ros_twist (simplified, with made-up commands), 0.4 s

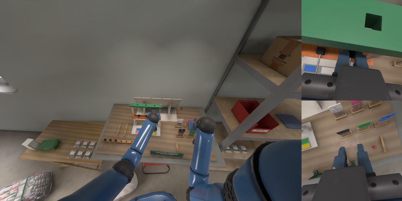R 429 -364 1060, 44 -19 -88, -39 -92 0, 24. L 660 -158 967, 68 -20 -71, -28 -96 0, 15. Base. Head -12 44. Camera 111 -17 1673, 71 -14 -69, -20 -98 0

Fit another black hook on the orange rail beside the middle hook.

right_twist: {linear: {x: 0.000, y: 0.000, z: 0.000}, angular: {x: 0.00, y: 0.00, z: 0.00}}
right_gripper: {position: 0.024}
left_twist: {linear: {x: -0.002, y: 0.000, z: -0.024}, angular: {x: 0.00, y: 0.00, z: 0.00}}
left_gripper: {position: 0.000}
cmd_vel: {linear: {x: 0.000, y: 0.000}, angular: {z: 0.000}}
head: {pan: 0.00, tilt: 0.00}
